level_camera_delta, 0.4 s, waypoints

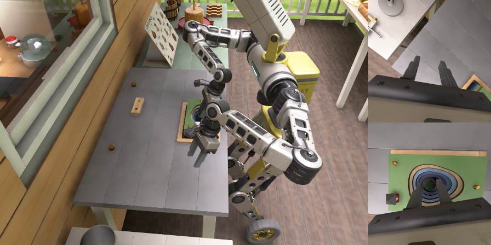R 67 884 1040, -41 91 -7, -17 0 99, 32. L 24 787 680, -35 93 -14, -38 0 92, 45. Base. Camera 956, -1 67 74, 100 2 0

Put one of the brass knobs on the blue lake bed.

R499477501 L500500500 B500500500
